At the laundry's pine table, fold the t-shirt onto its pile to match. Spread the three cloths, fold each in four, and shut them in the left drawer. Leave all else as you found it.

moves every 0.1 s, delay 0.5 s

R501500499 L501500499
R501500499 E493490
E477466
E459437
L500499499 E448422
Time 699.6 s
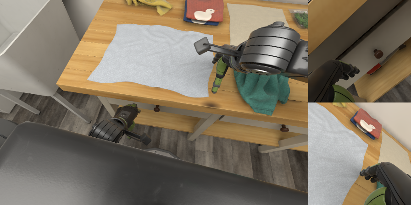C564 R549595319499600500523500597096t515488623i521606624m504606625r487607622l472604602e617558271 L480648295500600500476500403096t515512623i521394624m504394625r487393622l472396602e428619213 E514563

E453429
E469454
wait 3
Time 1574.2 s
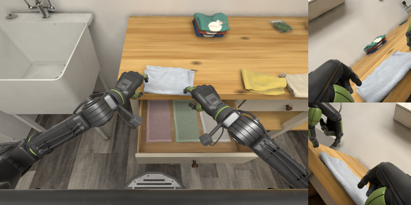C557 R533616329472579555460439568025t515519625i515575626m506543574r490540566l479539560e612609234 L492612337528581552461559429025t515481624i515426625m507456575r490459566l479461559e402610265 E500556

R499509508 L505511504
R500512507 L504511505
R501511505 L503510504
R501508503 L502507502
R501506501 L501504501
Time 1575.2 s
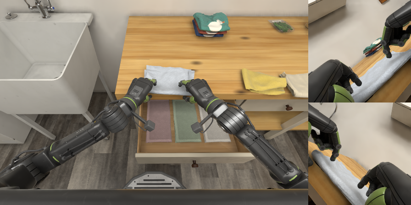C557 R529620339469576557464435567025t515519625i515575626m506543574r490540566l479539560e606614240 L499620340530577557464564432025t515481624i515426625m507456575r490459566l479461559e410617261 E500556

R501501499 L501500499
R501502499 L501502499
R501504499 L501504499
R501505499 L501505499
R501507499 L501506499
R501508499 L501506499
R501507499 L501506499
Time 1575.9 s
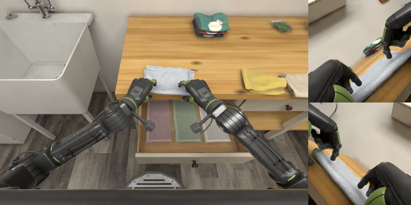C557 R529621339469576557463435567025t515519625i515575626m506543574r490540566l479539560e606615240 L499621341530576557464564432025t515481624i515426625m507456575r490459566l479461559e410617261 E500556

R501505499 L501505499
R501504499 L501504499
L501502499
R502502499 L501501499
hold
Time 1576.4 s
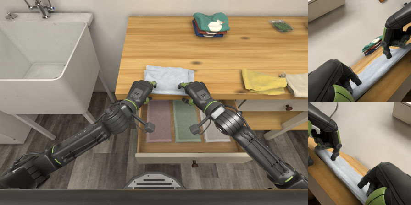C557 R529624340469576557463435567025t515519625i515575626m506543574r490540566l479539560e605615239 L499624341530576557464564432025t515481624i515426625m507456575r490459566l479461559e410618259 E500556

Ri501498499
Li500501500
hold
Ri500497500 L501500498
R501501498i500496500 L501500497
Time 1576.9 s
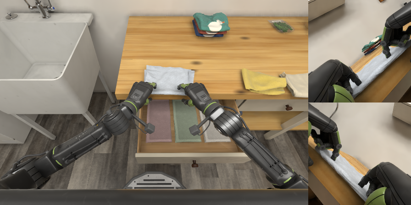C557 R529626340469576557464435567025t515519625i515576625m506543574r490540566l479539560e604616239 L499626341530576557464565433025t515481624i515425625m507456575r490459566l479461559e411619258 E500556

R501500497 L501501495
R501501496i500495500 L501501494i500502500
R501501495 L501500493
R501501495 L501500492i500503500
R501501495i501494500 L501500492
R501501496 L501500493i501504500
R501501497i501494499 L501500495
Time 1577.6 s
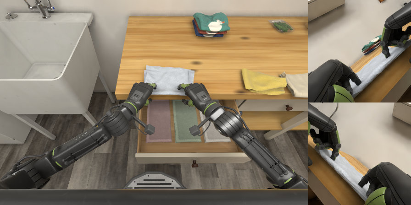C557 R529626339469576557464435567025t515519625i515576625m506543574r490540566l479539560e604616238 L499626339530576557464565433026t515481624i515424625m507456575r490459566l479461559e411619258 E500556

R501501497i501494499 L501500496
Ri501494499 Li500504499
hold
hold
R501500499 L501499499e496496505
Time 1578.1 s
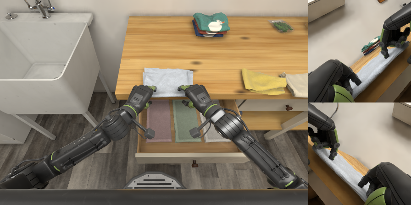C557 R529626338469576557464435567025t515519625i515576626m506543574r490540566l479539560e604616237 L499626336530576557464565432026t515481624i515425626m507456575r490459566l479461559e410620255 E500556

R501498499 L501497499
R501496499 L501495500
R501496499 L502495499
R501497499 L502496499i500499500
R501498499i499502500 Li500498500
Ri499504501
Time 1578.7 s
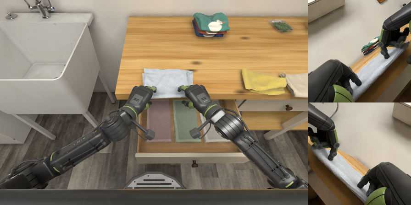C557 R529625337469576557464435567024t515519625i515574625m506543574r490540566l479539560e604616237 L499625336530576557464565432025t515481624i515426625m507456575r490459566l479461559e410619255 E500556

hold
Ri500502500
hold
L501500500
R502500501 L501500501
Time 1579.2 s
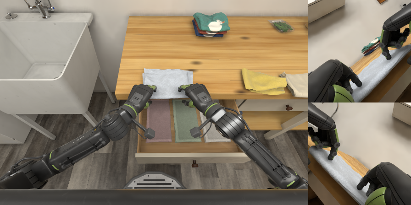C557 R529624337469576557463435567023t515519625i515571625m506543574r490540566l479539560e605615237 L499624336530576557464564432025t515481624i515427625m507456575r490459566l479461559e410619256 E500556

R502500503 L501499504
R501500504 L502499506
R501499504 L502499507
R501499505 L502499507
R501499504 L501498506
R501498502 L501497503
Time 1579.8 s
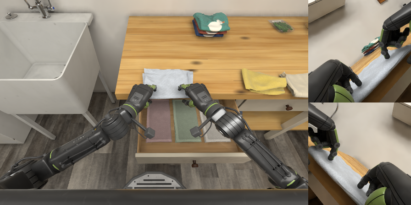C557 R530624338469576557464435567024t515519625i515574625m506543574r490540566l479539560e605615237 L499624336530576557464564432025t515481624i515426625m507456575r490459566l479461559e410619257 E500556

R501496500 L501496501
R501493500 L501494500
R501492500 L501492500
R501492500 L501491500
R501493499 L501492499
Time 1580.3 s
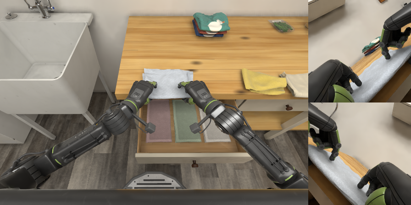C557 R529623340469576557463435567024t515519625i515574625m506543574r490540566l479539560e605615240 L500623340530576557464564432025t515481624i515426625m507456575r490459566l479461559e411618260 E500556

R502494499 L501495499
L501497499
L501498499
hold
hold
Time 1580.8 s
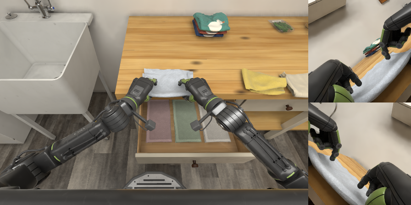C557 R529620341469576557463435567024t515519625i515574625m506543574r490540566l479539560e605614242 L500620341530576557464564432025t515481624i515426625m507456575r490459566l479461559e411617261 E500556

R501500498t500506500i500496500 L501500498t500495500i500504500
R502500497 L500501497
R502501497t500505500i500496500 L500501497t500495500
R502501497t500505500i500496500 L500501497t500496500i500503500
R502502497t500504500i500496500 L500501497t500496500i500503500
Rt500505500i500496500 L500501497t500496500i500503500
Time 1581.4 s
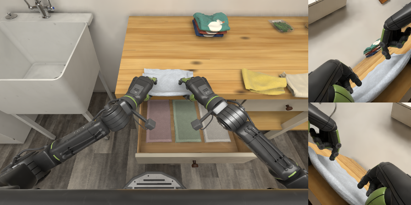C557 R530619341469576557463435567024t515520625i515574625m506543574r490540566l479539560e606614243 L500619341530576557464564432025t515481624i515426625m507456575r490459566l479461559e410617262 E500556

R502501497t500505500i500495500 Lt500496500i500503500
R502501497t500504500i500495500 L500501498t500496500i500503500
R502501497t500505500i500495500 L500501497t500496500i500503500
R502501498t500505500i500495500 L500501497t500496500i500503500
R502501497t500505500i501495500 L500501497t499496500i500503500
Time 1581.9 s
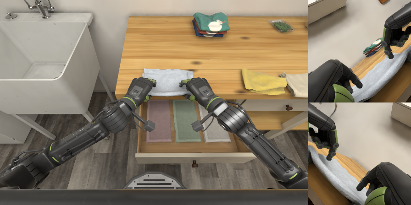C557 R530619340469576557463435567012t515528625i515568625m506543574r490540566l479539560e606614241 L499619340530577557464564432015t515474624i515432625m507456575r490459566l479461559e410617261 E500556

R502501497t500505500i501495500 L500501497t499496500i500503500
R502501497t500505500i501495500 L501501497t500496500i500498500
Rt500505500i500495500 L501501497t500495500
R502501498t500506500i500494500 Lt500495500
Rt500507499i501493499 Lt500495500
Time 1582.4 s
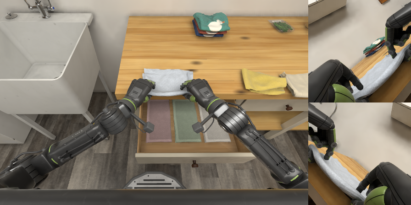C557 R530620339469576557463435567001t515536625i516560626m506543574r490540566l479539560e607614240 L499620339530576557464564432006t516467624i516436625m507456575r490459566l479461559e409617260 E500556

Ri501492498 Lt500495500i499499500
Rt500508497i501491497r500500499l500500499 Lt500494500
Rt501515495i502484495m500500497r500500497l500500497
Rt502521492i504479492l501500497 Lt500496499
Rt502522491i504478491m500500497r500500497 Lt500495498i501506499m500500499r500500499
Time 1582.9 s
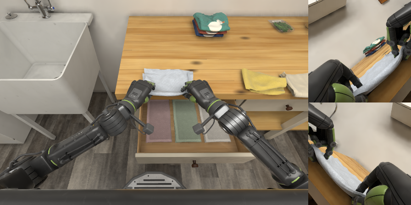C557 R531621338469576557463435567000t515540626i516556627m506543574r490540566l479539560e607614239 L498621338530576557464564432000t515461625i516435625m507456575r490459566l479461559e409618259 E500556

Rm500500497r500500497l501501497 Lt501488496i502514497m500500497r500500497l500500498
Rm500500497 Lt502484494i503518495l501500497
Rt502522492m500500497r500500497l500500498 Lm500500497r500500497
Rm500500497r500500497l500500498 Lt502483493i503517494m500500497r500500497l501499498
R501500499m500500497l500500498 L501499499t501483493m500500497l500500498
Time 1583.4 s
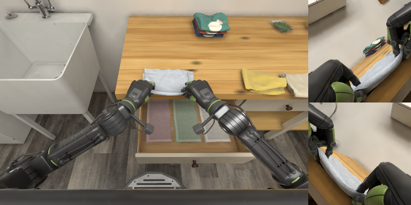C557 R531621338469576557464435567000t515540626i516555626m506543571r490540564l479539557e607614239 L498621338530576557464564432000t515454624i515435625m507456575r490459566l479461559e409618259 E500556

R501497498499500500500m500500497r500501497l500501498 L501497499499500500500m500500497r499500497l500500498
R501493498m500500497l500501498 L501493498499500501500m500500497l500500498
R502488497498500499500m500501498 L501488497498500502500m500500497r500499497l500499498
R503484496496500498500r499501499l500501499 L502483496497500502500m500500497l500499498
R503479495496500498500m500501499 L502479496496500502500m500500497r500499498l500499498e497488520
